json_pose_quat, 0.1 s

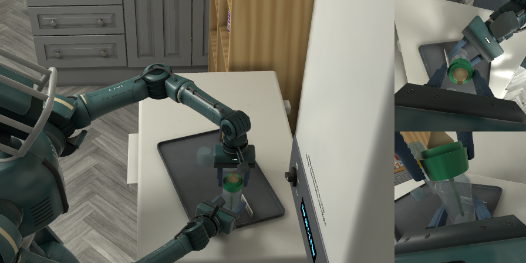R 547 273 53, 32 92 -22, 94 -33 0, 55. L 545 264 143, 1 1 -100, -97 -23 -1, 60. Base. Camera 731 -1030 1443, -17 74 -65, 97 23 1
{"right": {"position": [0.547, 0.273, 0.053], "rotation": [0.362, -0.637, -0.452, -0.508], "gripper": 0.055}, "left": {"position": [0.545, 0.264, 0.143], "rotation": [0.004, -0.784, 0.621, -0.001], "gripper": 0.060}, "base": [0.000, 0.000, 0.000]}

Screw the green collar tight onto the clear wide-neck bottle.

{"right": {"position": [0.548, 0.273, 0.052], "rotation": [0.363, -0.639, -0.451, -0.507], "gripper": 0.049}, "left": {"rotation": [0.003, -0.793, 0.609, -0.001], "gripper": 0.049}}
